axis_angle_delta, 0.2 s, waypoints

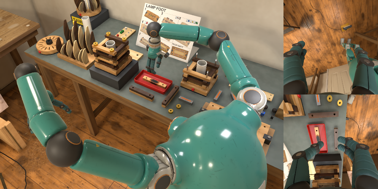R 539 -124 225, -1 0 -100, -40 92 0, 36, tips 0 -27 145, 12 26 147, -12 26 146. L 401 457 359, 0 -1 -100, 0 -100 1, 126, tips 0 75 145, 12 -74 147, -12 -74 147. Base. Camera -316 449 1112, 60 -34 -73, -53 -84 -5

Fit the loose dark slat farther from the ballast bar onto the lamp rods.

right position: 2.3 4.7 -10.9; rotation: 0.34 -0.54 -0.77 0.6; gripper: 3.5; thumb: 0.0 0.1 0.0; index: 0.0 0.0 0.0; middle: 0.0 0.0 0.0
left position: 0.0 0.0 0.0; rotation: 0.87 0.47 -0.14 0.3
base: 0.0 0.0 0.0
